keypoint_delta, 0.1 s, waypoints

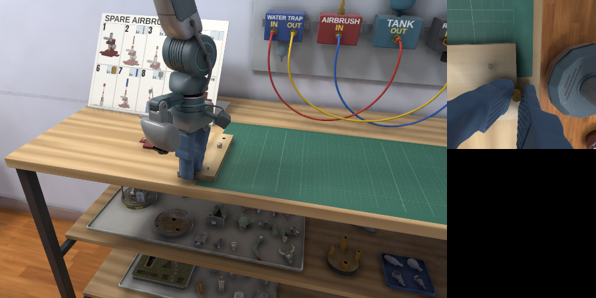R -71 396 591, -5 100 -8, -51 -9 -85, 11. Camera 417, 1 50 87, 100 -1 0

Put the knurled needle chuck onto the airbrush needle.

R500500501497501494502501502
